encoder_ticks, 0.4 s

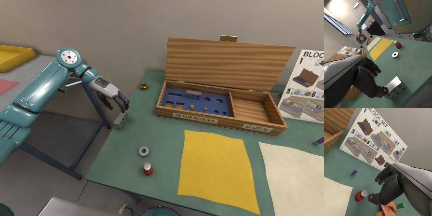R joints 96 101 -95 102 -114 47 -144, 428 -604 124, 8 -4 -100, 90 -42 9, 42, tips 15 19 125, 21 75 126, 4 75 125. L joints 47 50 -25 94 102 -95 -64, 449 269 109, -1 -12 -99, 8 99 -12, 46, tips 15 -16 125, 21 -77 125, 4 -77 125. Torso joints 301. Base. Head 12 48. Camera 147 16 495, 66 14 -74, 21 -98 0
3140,3201,971,3210,747,2587,412,42,15,19,125,21,75,126,4,75,125,2587,2615,1765,3113,3207,964,1317,46,15,-16,125,21,-77,125,4,-77,125,301,0,0,2048,2186,2593

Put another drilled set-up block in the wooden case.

3114,3191,942,3201,715,2538,449,42,15,19,125,21,75,126,4,75,125,2563,2611,1762,3106,3192,984,1293,46,15,-16,125,21,-77,125,4,-78,125,301,0,0,2048,2186,2592
